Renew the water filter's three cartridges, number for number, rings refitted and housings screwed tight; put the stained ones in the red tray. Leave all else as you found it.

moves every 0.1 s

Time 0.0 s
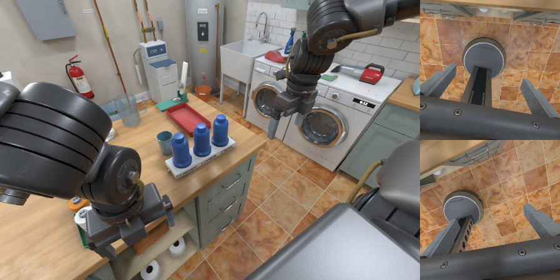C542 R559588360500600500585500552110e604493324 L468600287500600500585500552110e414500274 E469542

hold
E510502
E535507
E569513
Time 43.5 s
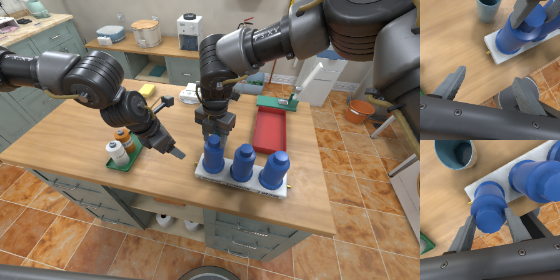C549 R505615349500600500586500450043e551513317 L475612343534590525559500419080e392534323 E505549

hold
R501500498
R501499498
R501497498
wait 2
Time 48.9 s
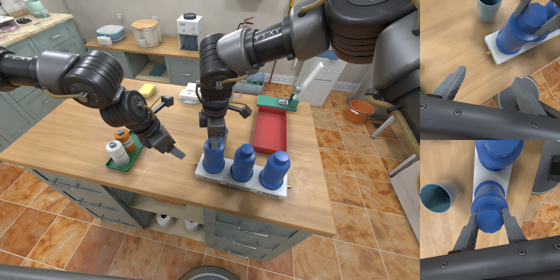C549 R505615349500600500518500402041e552514317 L475612343534590525559500419080e392534323 E505549

R501496499501436500500e500497499
R501496499501436500500e497493496
R501495499501438500500
R500495499501444500500
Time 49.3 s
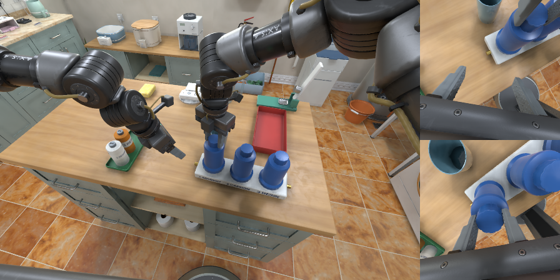C549 R505614349500600500584500446041e551512316 L474612343534590525559500419080e392534323 E505549

R500497499500455500500
R500499499500473500500
R500500501
hold
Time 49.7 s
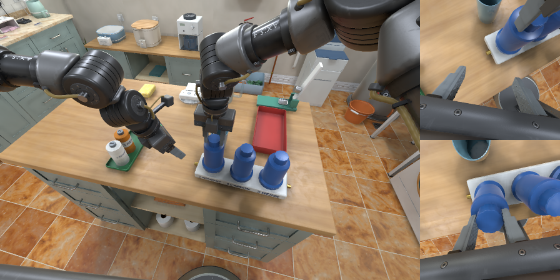C549 R505613349500600500597500476041e549509315 L475612343534590525559500419080e392534323 E505549

hold
hold
hold
R500486500
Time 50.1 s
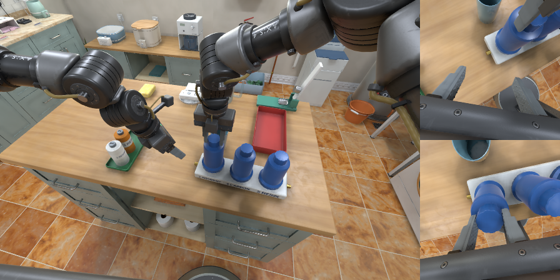C549 R505613349500600500597500476041e549509315 L474612343534590525559500419080e392534323 E505549

R500472500
R500453500
R501441498 L502500499
R503432499500501500500 L511501501500499500500
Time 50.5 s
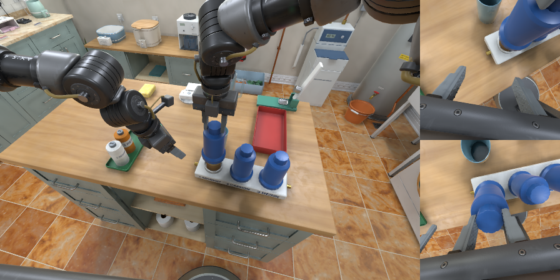C549 R505595349500600500597500475041e551500310 L475612343534590525559500419080e392534323 E505549

R509432499500505500500 L522503504500498500500
R528447501500516500500 L538505508500497500500
R549464502500528500500 L550508512500497500500
R565482503499536500500 L558509513500496500500e561501521
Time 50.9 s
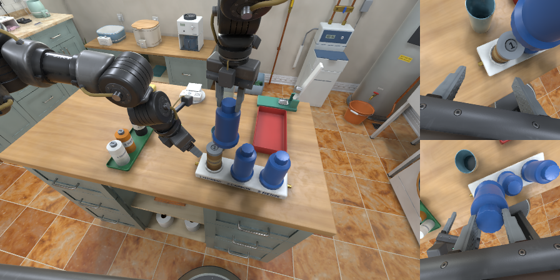C548 R517576349500600501588500453041e560488303 L490615346534591526561500421080e406534330 E505549

R571492503499539500500 L557509512500496500500
R572497502500541500500 L546506509501497500500
R569497501500541500500 L531504506501498500500
R567496501500540499500e556506495 L514501503
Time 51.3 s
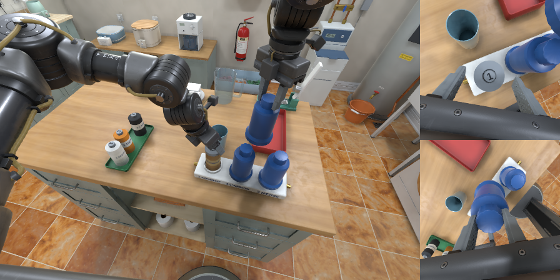C549 R544575350499600500551501414041e580487301 L505617350532591528565500424080e423535335 E505549

R567496501500540499500e554509494 L504500500
R569497501500540499500
R571499502500541500500
R570505502500540500500
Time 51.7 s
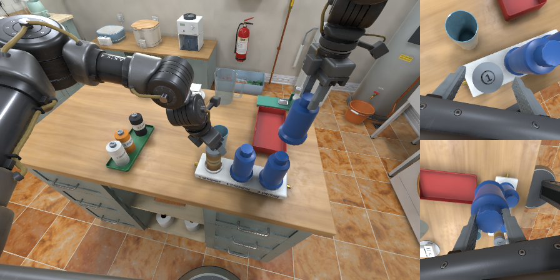C549 R571575351500600500500500400041e600491298 L506617350532590528565500424080e426536335 E505549

R565514502500538500500
R552527501500530499500
R538538501500522499500
R522547501500513500500
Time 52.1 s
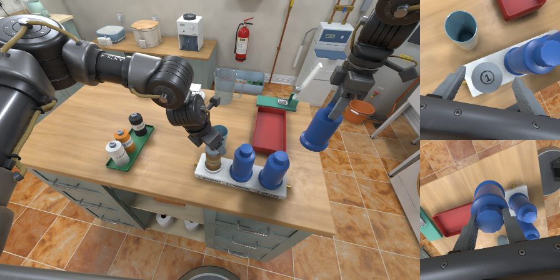C548 R589586352500600500463500407041e614499296 L506617350532590528565500424080e425536335 E505549

R511551500500507500500e520537511
R505553500500503500500e514537514
R502554499e512540514 L500500500
R500554500e509541514
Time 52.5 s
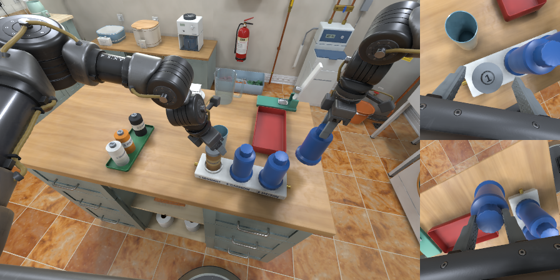C549 R591607352500600500459500409041e620513301 L506617350532590528565500424080e425536335 E505549

R499553499
R499544500
R499534500e502525508
R499521500e503521505
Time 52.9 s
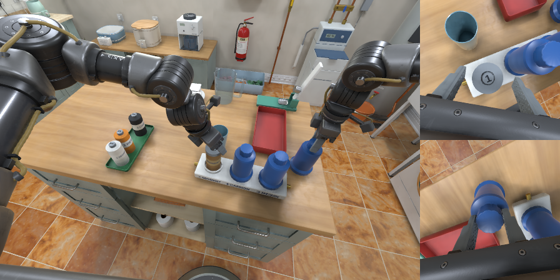C549 R591623352500600500459500409041e622526305 L506617350532590528565500424080e425536335 E505549

R500513499e504516502
R500506499
hold
hold
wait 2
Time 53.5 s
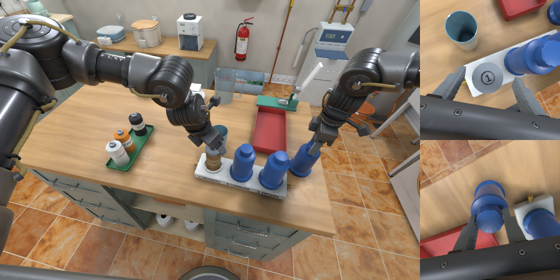C549 R591625352500600500459500409041e623530306 L506617350532590528565500424080e426536335 E505549

hold
L499500500
R499499499
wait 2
R500499500
hold
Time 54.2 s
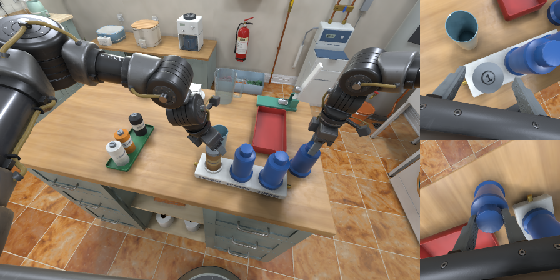C549 R591625352500600500459500409041e623530306 L506617350532590528565500424080e425536335 E505549

R500499500500500500521 L500503500500500500491
L499509500499500500500
L498515500
L498517500
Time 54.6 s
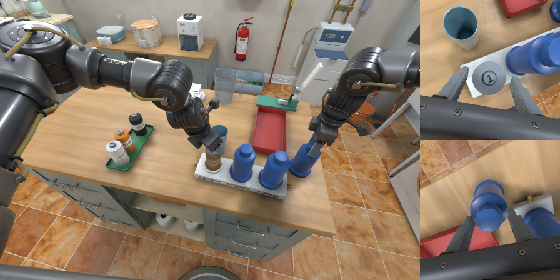C549 R591625352500600500459500409062e623530306 L505621350532591527565500424071e425538335 E505549

L499513499
hold
L501502499500500500476
hold
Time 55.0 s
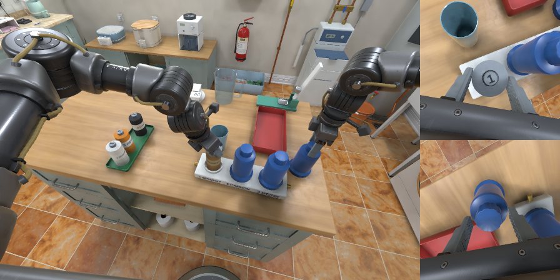C549 R591625352500600500459500409062e623530306 L505624350532591527565500424057e425541336 E505549

L500500500
hold
R500494500500500500518 L498495500
R500483500 L494487501500499500500
R495469500500505499500 L481484502500498500500
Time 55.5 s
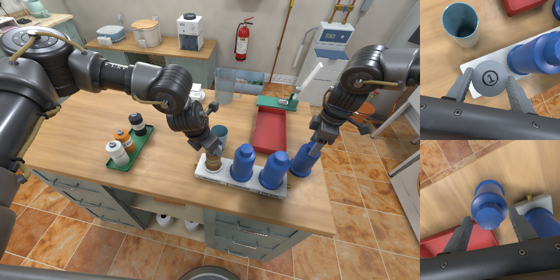C549 R591623352500600500459500409069e623528305 L505622350532591527565500424057e424540335 E505549

R487459498499514498500 L460491504500497500500e464492492
R475463497498527497500e479476506 L443498506500496500500e447497488
R463477498496540496500e468481514 L433502507500495500500e439501482
R455492497495549495500e459487520 L431503508500494500500e437504478
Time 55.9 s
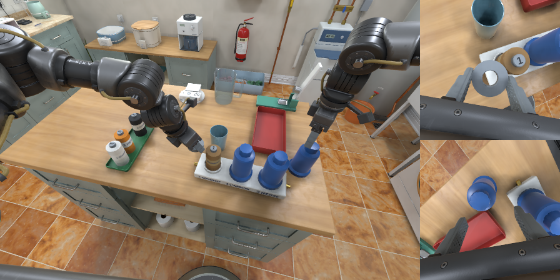C548 R583610351503600498433500426080e616520307 L486620352531591529569500427057e407538331 E505549

R453499497494553496500e458494521 L433503509500494500500e439504474
R454500496494553497500e461496518 L435502508500495500500
R454499496493553498500e466502516 L435502507500495500500
R453498496493553500500e473504513 L435501507500495500500
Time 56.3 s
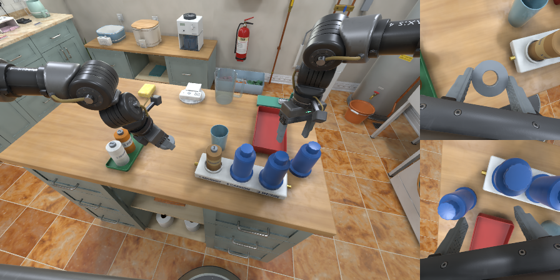C549 R566609350502599487401500486080e601518314 L461620355529591531574500432057e384540319 E505549

R451498496493553501500e479507511 L434502507500494501500
R450499497493553502500e488511508 L433502508500494501500
R451499497494553503500 L435502507500494500500
R451499498494554505500 L435502507500495500500
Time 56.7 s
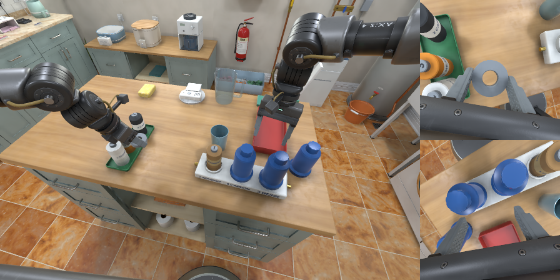C549 R547609349489598481415500553080e596523318 L436621358526591533578500438057e367542304 E505549

R451498499495554505500 L438502507500495500500
R451498500496553506500 L447502506500496501500
R450498501498553507500 L459501505500496500500
R451499502499553507500e502521504 L474501503
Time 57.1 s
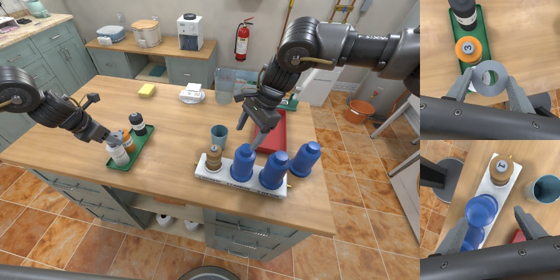C548 R528608348471595491470500595080e598533320 L415622360525591534582500443057e358545292 E505549

R453500503500553508500e495518505 L488500501
R454505503501553508500e484519508
R455512503502551507500e476519510
R464519502502541506500
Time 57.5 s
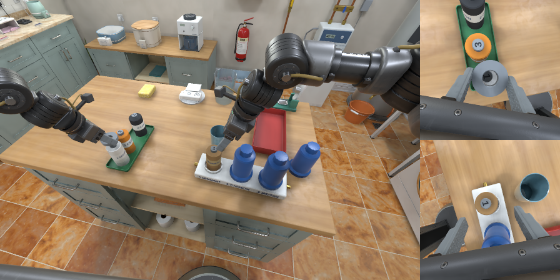C548 R510611350464592515538499593080e593540323 L411623360524591535582500443057e356546290 E505549

R479524501501524504500
R493520500501510502500
R500512500
R502504500500500500500
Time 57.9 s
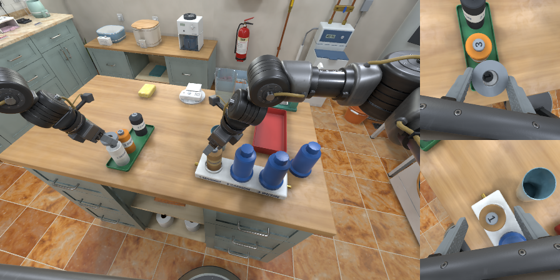C549 R505618350465591524557500582080e588546324 L412623360524591535582499443057e356546290 E505549

hold
hold
hold
L500502500
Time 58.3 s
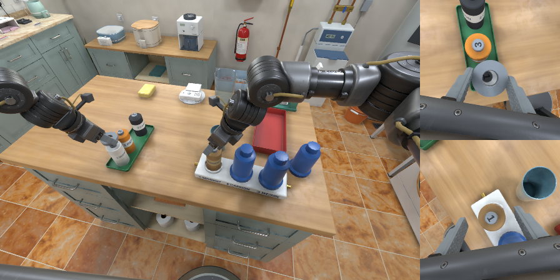C549 R505618350465591524557500582080e588546324 L412623360524591535582499443057e356546290 E505549

L500504500
L499506501500500501500
L498506501
L498506500
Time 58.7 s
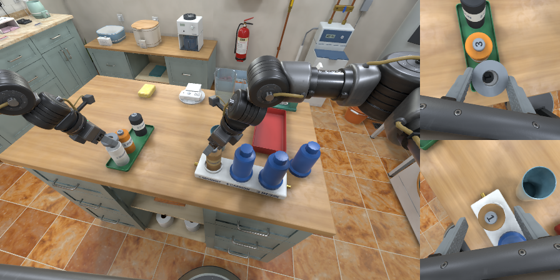C549 R505618350465591524557500582080e588546324 L411624361524591535582500443057e356546291 E505549

L499506500
L499507500
L500506500
L500506500
